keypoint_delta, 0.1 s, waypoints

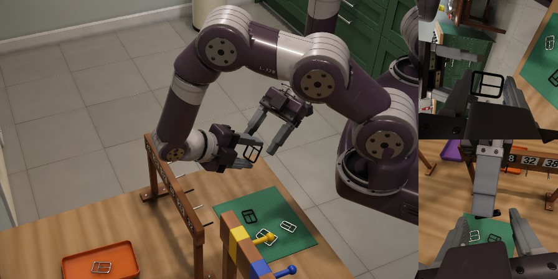R 114 789 921, -57 63 -53, -72 -6 69, 61. L 92 798 895, 78 49 40, -39 87 -31, 48. Base. Camera 1043, 0 65 76, 100 0 0

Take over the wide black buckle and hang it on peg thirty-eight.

R491510490499501503500500503 L501500499504488504494511496 B500501500
